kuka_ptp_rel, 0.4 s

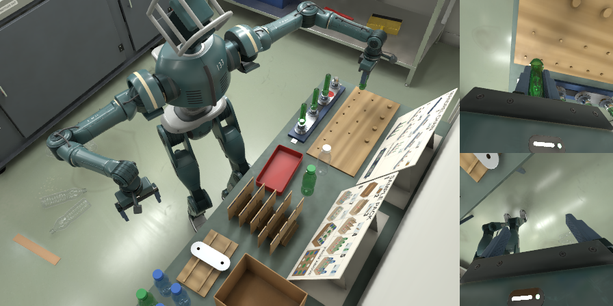R joints 61 87 -50 114 -87 100 -153, 356 -419 199, 0 0 -100, 0 -100 0, 110. L joints 77 96 -83 74 93 -86 -2, 304 668 130, -1 -1 -100, 35 -94 1, 24. Torso joints 431. Base. Camera 1092 -471 1350, -52 29 -80, 55 83 -6

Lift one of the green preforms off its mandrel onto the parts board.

R: PTP_REL {A1 0.00, A2 -0.06, A3 -0.01, A4 -0.06, A5 -0.04, A6 0.02, A7 -0.01}
L: PTP_REL {A1 -4.93, A2 -3.68, A3 -4.69, A4 -4.61, A5 3.47, A6 8.94, A7 -1.70}
L: GRIP(18.7)
